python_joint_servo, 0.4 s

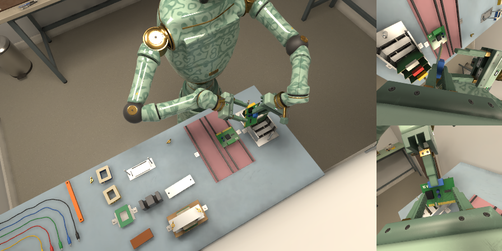R joints 73 50 -83 128 45 -42 55, 464 -42 191, 53 71 -47, 79 -61 -1, 64. L joints 80 15 -65 69 141 -116 52, 491 5 190, -35 -46 -82, -54 -61 58, 13. Torso joints 362. Base. Camera 809 -456 1175, -39 16 -91, 50 86 -7
right.servo_j([1.278, 0.877, -1.456, 2.240, 0.793, -0.742, 0.966])
right.gripper.move(0.064)
left.servo_j([1.391, 0.256, -1.130, 1.212, 2.457, -2.026, 0.912])
left.gripper.move(0.013)
torso.move(0.362)
base.move(0.000, 0.000, 0.000)

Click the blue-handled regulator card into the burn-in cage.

right.servo_j([1.380, 0.945, -1.480, 2.337, 1.016, -1.053, 1.227])
left.servo_j([1.477, 0.207, -1.170, 1.193, 2.465, -2.181, 0.795])
left.gripper.move(0.000)
